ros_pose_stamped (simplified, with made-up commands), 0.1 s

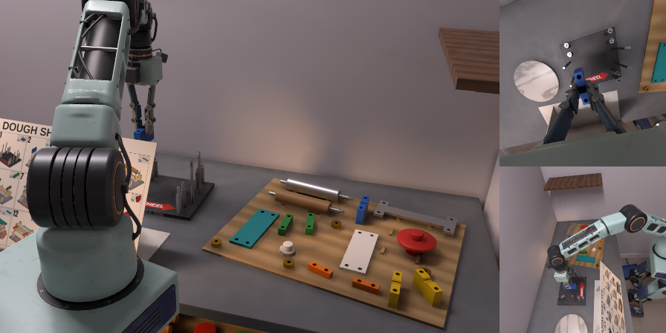R 576 344 1018, -2 0 -100, 19 -98 0, 17. Base. Camera -392 -474 1509, 80 41 -44, 47 -88 2
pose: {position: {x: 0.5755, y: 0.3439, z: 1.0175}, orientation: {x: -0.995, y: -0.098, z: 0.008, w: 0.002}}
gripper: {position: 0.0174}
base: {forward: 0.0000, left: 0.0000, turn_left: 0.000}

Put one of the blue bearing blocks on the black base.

pose: {position: {x: 0.5762, y: 0.3784, z: 1.0111}, orientation: {x: -0.994, y: -0.112, z: 0.005, w: 0.005}}
gripper: {position: 0.0004}
base: {forward: -0.0002, left: 0.0002, turn_left: 0.000}
